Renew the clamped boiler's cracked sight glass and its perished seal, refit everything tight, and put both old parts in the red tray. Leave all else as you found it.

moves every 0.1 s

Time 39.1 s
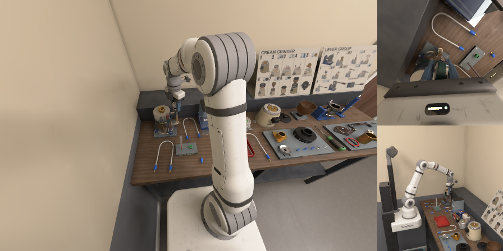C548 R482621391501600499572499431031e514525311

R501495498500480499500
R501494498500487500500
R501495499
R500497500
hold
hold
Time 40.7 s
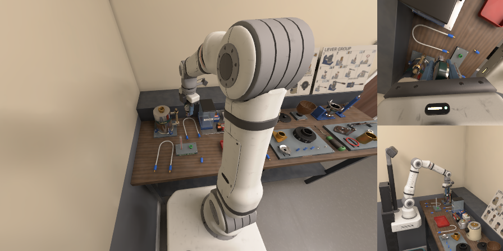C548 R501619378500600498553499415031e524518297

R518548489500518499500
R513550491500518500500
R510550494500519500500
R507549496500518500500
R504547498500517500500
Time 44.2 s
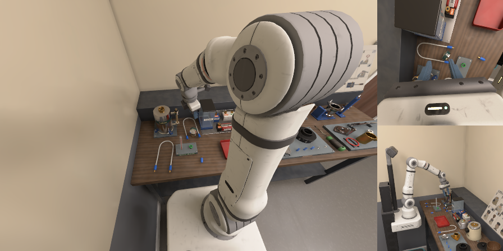C548 R506616377517596522544512411043e526515286

R493461507509486491500
R491461507508486491497
R489462508508485492500
R487462510509485492500
R484464511509486492500
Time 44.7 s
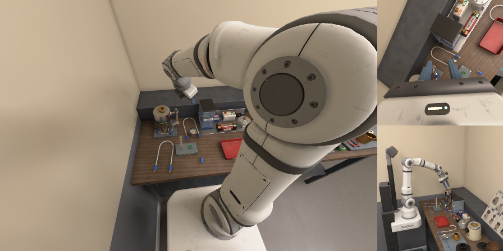C548 R501594381523588543569516430040e528514276

R479468513508486492496
R475481515508486492500
R473495516508487492500
R476512514508487492500
R481526512509486492497
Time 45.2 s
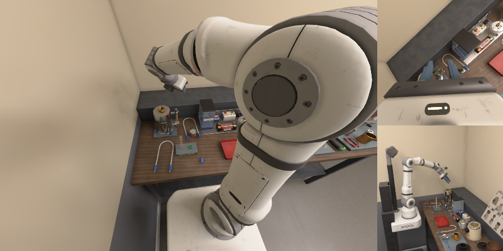C548 R488588389522576561587513452036e525514279

R487534508509485492500
R491537506509485492500
R494537504508486492500
R496535503508487492497
R497529502507489493500
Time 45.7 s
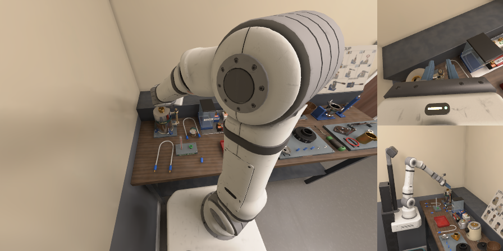C548 R483607392514562577598504478030e520516285

R498522501505491495500
R499513501503494497500
R500507500501497498500
R500503500
R500501500501499500500
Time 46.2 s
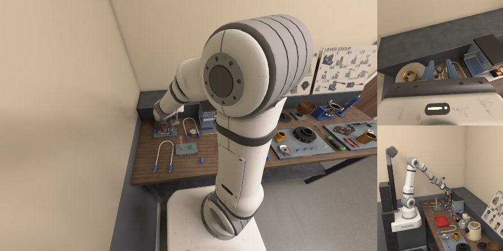C548 R482614393510558581599499488030e517517289

hold
R501499500500500500500
hold
hold
hold
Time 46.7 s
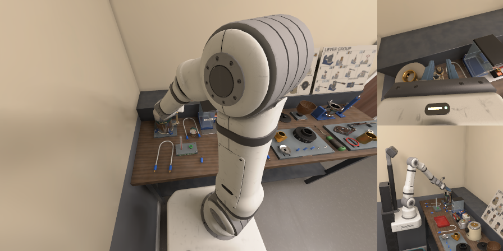C548 R482614393510557581599499489030e518517289

R498504500500500500496
R497509500
R498512500
R499512500
R500507500500499501500
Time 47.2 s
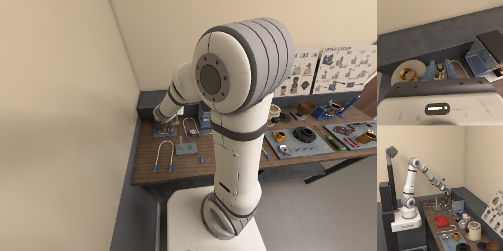C548 R481619393509557581599500489026e515518292

R500502500
R500500499500500500500
R500500500500500500494
R500500500500500500500
R501499500500500500494
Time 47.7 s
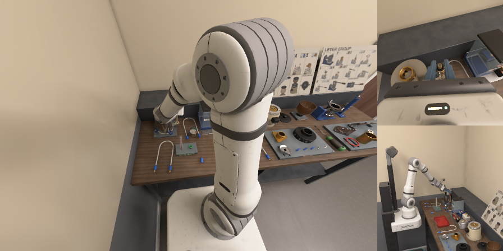C548 R481619392509558581599500490019e515518292

R500499500500500500494
hold
R500500500500500500495
hold
R501500500500500500496
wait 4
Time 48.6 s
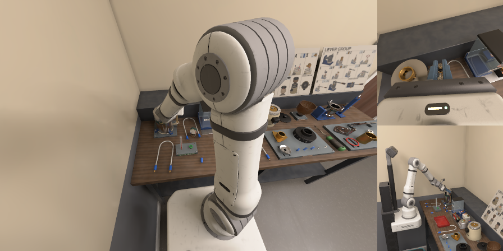C548 R481619393508558581599500490011e515518292

R501488500
R501475500
R501465499
R500462499
R499461500
